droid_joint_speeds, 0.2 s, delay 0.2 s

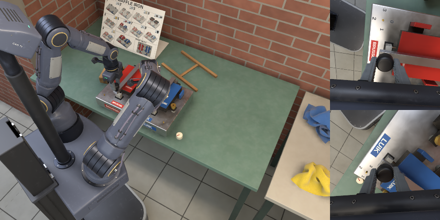R joints -11 42 22 98 -38 58 -96, 441 -29 993, 0 0 -100, 49 87 0, 33. L joints -57 34 -58 119 13 42 106, 378 173 995, 0 0 -100, 93 37 1, 33. Torso joints 580. Base. Camera -118 -755 2096, 41 46 -79, 74 -68 -1

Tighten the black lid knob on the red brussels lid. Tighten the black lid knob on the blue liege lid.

[-0.32, -0.05, -0.47, 0.00, 0.33, -0.13, 1.81, 1.00, 0.41, -0.22, 0.56, 0.00, -0.52, -0.02, -1.59, 1.00, 0.000, 0.000, 0.000, 0.00]
